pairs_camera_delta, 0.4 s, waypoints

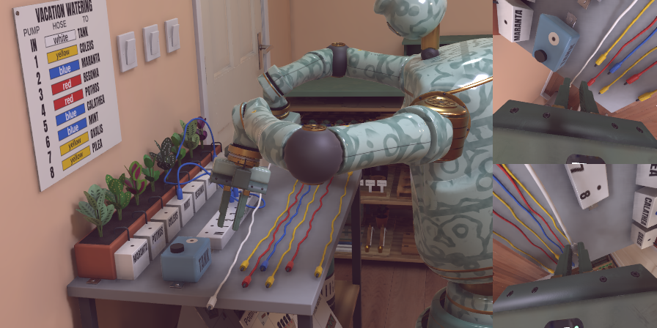R 87 -30 1874, 8 81 58, -89 -20 40, 12. L -35 116 1407, -23 97 9, 97 22 12, 19. Base. Camera 632, -6 -96 -29

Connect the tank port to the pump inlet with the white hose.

R: position x=+21 y=-13 z=+65 rotation rx=+0.1 ry=+0.0 rz=-0.1 grip=-12 | L: position x=+0 y=+0 z=+0 grip=+1 | base forward=+0 left=+0 turn_left=+0.0
